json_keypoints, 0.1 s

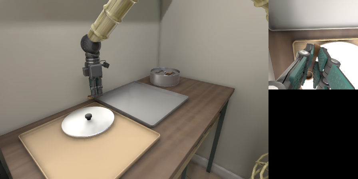R 880 -314 96, 0 1 -100, -54 84 1, 11. Base. Camera 651 366 408, 6 -92 -40, -100 -6 -1
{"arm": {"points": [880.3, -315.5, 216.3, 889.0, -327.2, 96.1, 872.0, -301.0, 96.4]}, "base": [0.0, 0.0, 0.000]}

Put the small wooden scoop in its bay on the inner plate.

{"arm": {"points": [848.4, -360.6, 218.9, 854.3, -367.5, 98.8, 842.6, -350.8, 99.0]}, "base": [0.1, 0.0, 0.000]}
